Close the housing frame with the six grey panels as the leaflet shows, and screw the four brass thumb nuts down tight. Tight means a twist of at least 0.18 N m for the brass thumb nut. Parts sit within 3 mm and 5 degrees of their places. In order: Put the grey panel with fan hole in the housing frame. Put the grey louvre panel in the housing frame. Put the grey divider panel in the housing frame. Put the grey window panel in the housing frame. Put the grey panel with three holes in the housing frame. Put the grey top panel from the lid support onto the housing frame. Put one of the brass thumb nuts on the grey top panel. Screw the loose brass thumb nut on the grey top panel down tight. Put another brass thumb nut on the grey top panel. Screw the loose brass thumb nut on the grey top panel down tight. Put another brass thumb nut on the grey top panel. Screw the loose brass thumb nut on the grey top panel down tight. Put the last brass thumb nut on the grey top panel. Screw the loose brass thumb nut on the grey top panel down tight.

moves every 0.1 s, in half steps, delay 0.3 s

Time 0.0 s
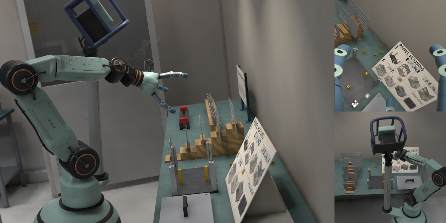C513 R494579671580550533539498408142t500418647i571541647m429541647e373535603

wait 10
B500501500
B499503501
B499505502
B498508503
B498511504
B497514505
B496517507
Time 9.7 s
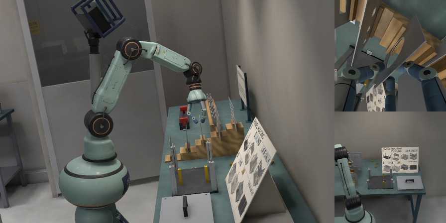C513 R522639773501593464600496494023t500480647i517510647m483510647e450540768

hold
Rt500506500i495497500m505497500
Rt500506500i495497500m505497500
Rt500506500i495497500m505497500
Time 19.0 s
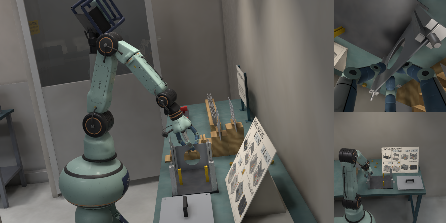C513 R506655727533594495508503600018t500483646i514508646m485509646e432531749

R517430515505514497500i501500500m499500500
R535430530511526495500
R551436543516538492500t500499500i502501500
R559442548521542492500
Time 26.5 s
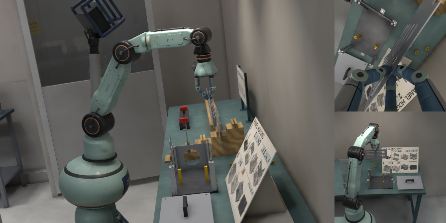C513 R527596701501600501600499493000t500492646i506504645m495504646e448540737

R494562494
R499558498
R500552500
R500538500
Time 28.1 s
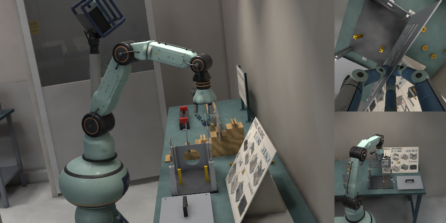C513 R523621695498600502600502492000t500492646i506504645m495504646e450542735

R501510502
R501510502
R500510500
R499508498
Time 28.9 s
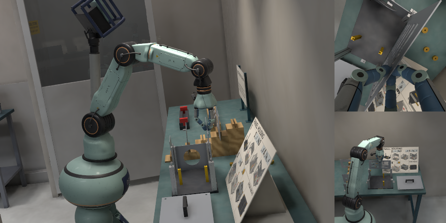C513 R523625695497600503600503492000t500492646i506504645m495504646e451543734

R500508507494500499500
R500506507496500500500
hold
hold
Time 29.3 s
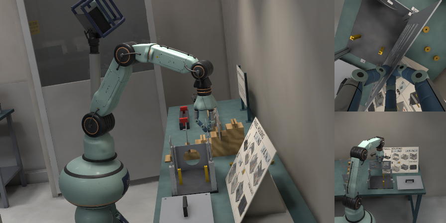C513 R523627695498600501600502492000t500492646i506504645m495504646e451542734

hold
R500516500
R500534500
R500548500
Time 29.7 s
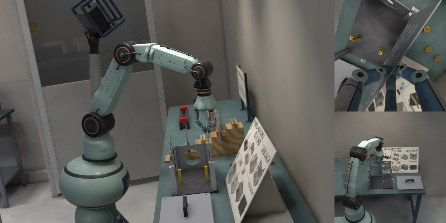C513 R523628696497600500600503492000t500492646i506504645m495504646e451542735

R500556500
R500562500
R500560500
R500556500
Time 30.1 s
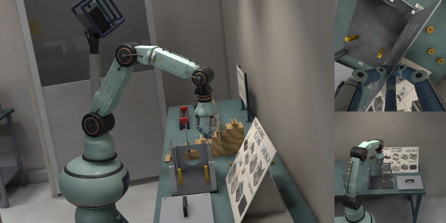C513 R523638696497600500600503492000t500492646i506504645m495504646e454544734

R500548500
R500536500
R500524500
R500518500
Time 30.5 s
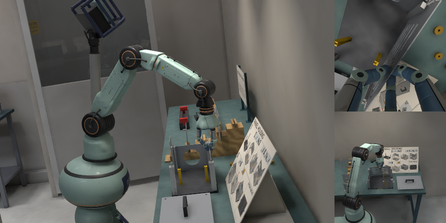C513 R523649695497600500600503492000t500492646i506504645m495504646e457547732

R500514500
R500508500
hold
hold
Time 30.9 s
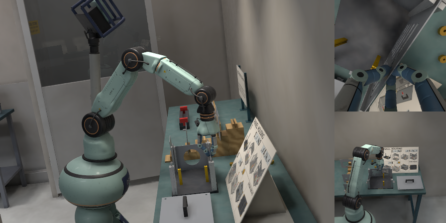C513 R523654695497600500600503492000t500492646i506504645m495504646e459549731

Rt500510495i488493493m511493492
Rt500499500i499500500m501500500
Rt500498500i502501500m498501500
Rt500496500i504502500m497502500
Rt500493500i506503500m493503500
Rt500492500m493503500
Rt500496500i504502500m494502500
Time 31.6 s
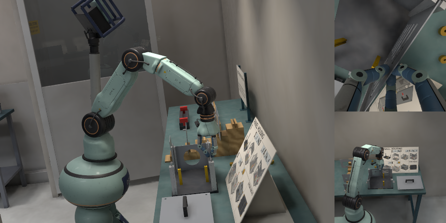C513 R523655695497600500600503492003t500489647i508505646m494506647e459549731

Ri503501500
hold
hold
R500484500
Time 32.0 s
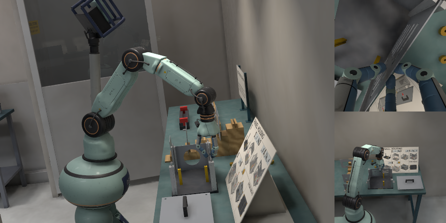C513 R523655695497600500600503492016t500482647i513508646m487508646e459549731

R498464501
R491448513500500496500
R483440530498500489500t500499500i501500500m499500500
R468448558496500483500
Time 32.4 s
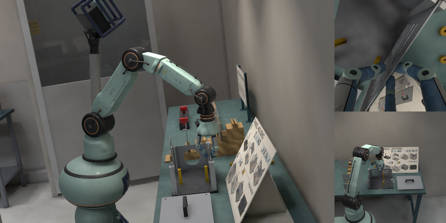C513 R524654695497600500600503492018t500483647i514508646m486509646e459549731

R458464579495498477500i502501500m498501500
R452472588496498474500
R453474589497500473500t500499500
R453478589498500475500
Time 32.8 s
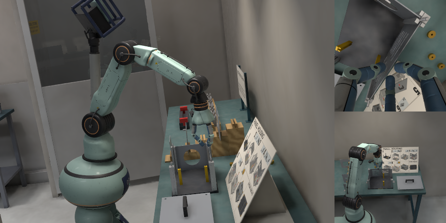C513 R520642702505600499600495492019t500482647i515508646m485509646e448540738

R453480589496500479500t500499500m499501500
R453484589495500484500
R454490591493500493500
R455498593491500501500
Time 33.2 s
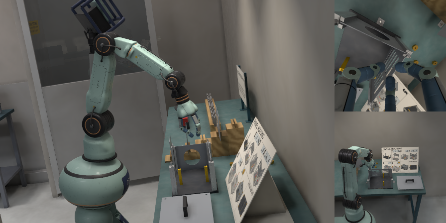C513 R510637722525597495596474494022t500481647i516509646m484509646e426529750

R455506593489502509500
R455512593487504517500
R456516592486504523500
R458520591486504526500
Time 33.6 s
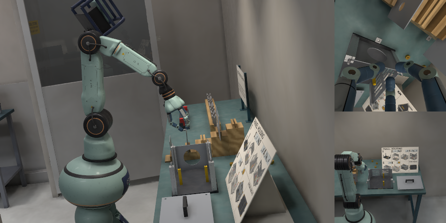C513 R499635745531594487595468496023t500481647i517509646m483510646e408526754

R460522590486504526500
R463528580489504524500
R468538568490502521500
R478544547494502516500
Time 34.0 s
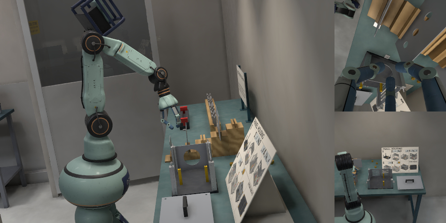C513 R490638762518596477598480495023t500481647i517509646m483510646e413527753

R488546529496502509500
R494538513
R498526504501500502500
R500512500501500502500
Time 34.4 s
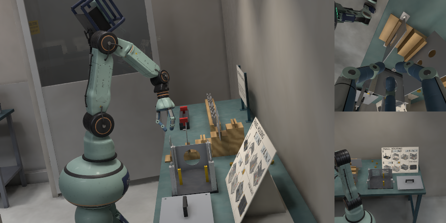C513 R483645776504595469600494495023t500481647i517509646m483510646e425529760

R500504500
hold
hold
R502512496
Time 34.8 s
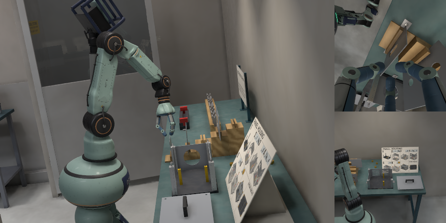C513 R482651778502595468600496494023t500481647i517509646m483510646e430531763

R502526492
R502532489
R502534489500502500500
R501528490
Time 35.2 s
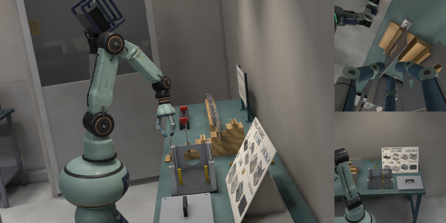C513 R482653777502595469600496494023t500481647i517509646m483510646e431531764

R498518494500500500500
R499508498
hold
hold
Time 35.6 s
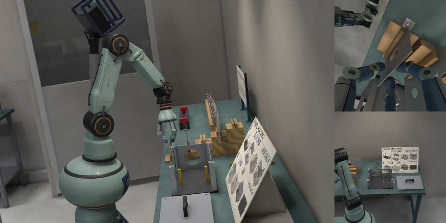C513 R482660775501595469600496493023t500481647i517509646m483510646e435533766

Rt500505500i496498500m504498500
hold
Rt500505500m504498500
Rt500505500i496498500m504497500
Rt500505500i496498500m504497500
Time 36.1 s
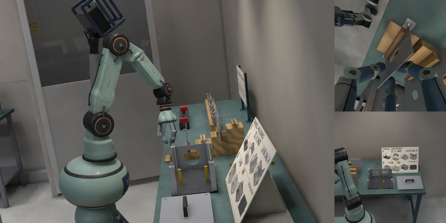C513 R482660775502595469600496493019t500483647i515509646m484509646e436533766

Rt500505500i496498500m504497500
Rt500505500i496498500m504497500
Rt500500499i496497500m504497500
Ri501500500m505497500
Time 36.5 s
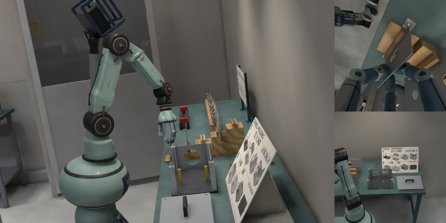C513 R482660775502595469600496493008t500489647i511506646m489506647e436533766

Rt500500499m506496499
Rt500510496i492495495m508495495
Rt500517492i482489489m515491488
Rt500522488i476486483m520486482
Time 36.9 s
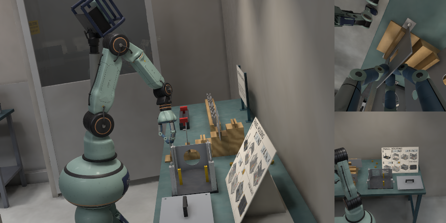C513 R482660775502595469600496493004t500489647i509505647m493505648e436533766

Rt500520488
hold
Rt500518489
hold
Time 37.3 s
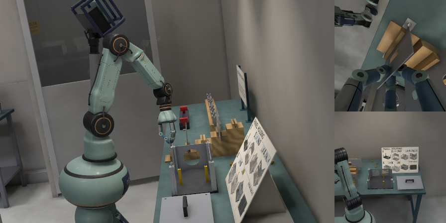C513 R482660775502595469600496493000t500492646i506505645m495504646e436533766

R500498500
R500482500
R500464500
R500446500
R501432497501498502500
R505418482501490502500
R510412463502482503500m519485484
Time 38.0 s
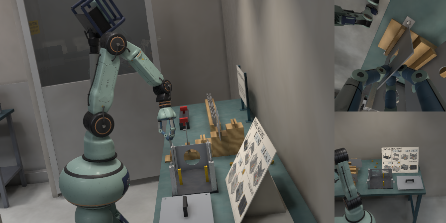C513 R482653775502595469600496494000t500492646i505505645m495504646e431531763

R515422438503470505500
R521440418505460504500
R525456406505452504500
R525468401503448505500
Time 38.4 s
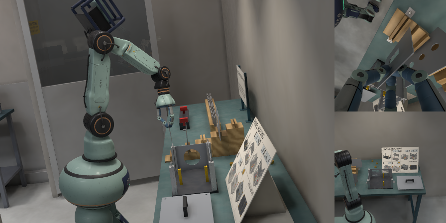C513 R484637770503596471600498504000t500492646i505504645m495504646e420528757

R525474398502448503500
R527474397501448502500
R527474397500448500500
R525474398500448500500t501518489m519484484
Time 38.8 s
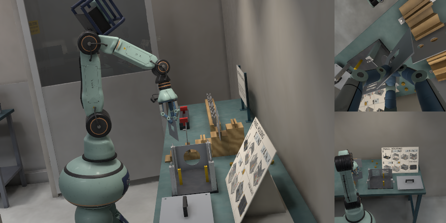C513 R489628749509597478592500540000t500492646i505504645m495504646e408526753

R527474397499448498500
R527476397498448497500
R526476396497446495500
R526476396495448496500
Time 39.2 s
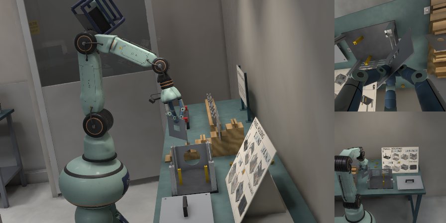C513 R494622727516598485569499572000t500492646i505504645m495504646e407526756

R525484398495450496500
R525498406495452496500
R522526422494460494500
R515552441496470493500
